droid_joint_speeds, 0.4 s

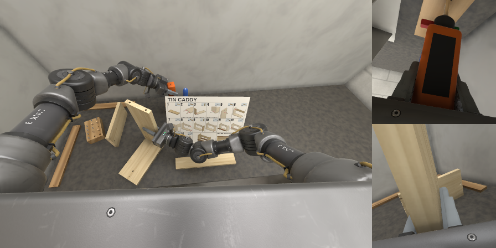R joints 46 6 -112 82 42 -10 -130, 467 181 182, 50 87 -1, 87 -50 0, 18. L joints 76 14 -107 46 -24 33 62, 708 48 186, 17 -74 -65, 98 22 1, 42. Torso joints 864. Base. Camera 119 -2 765, 53 -2 -85, -3 -100 0

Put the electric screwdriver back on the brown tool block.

[0.00, 0.00, 0.00, 0.00, 0.00, 0.00, 0.00, 1.00, -0.05, -0.04, -0.01, -0.11, 0.02, 0.04, -0.03, 0.71, 0.000, 0.000, 0.000, 0.000]
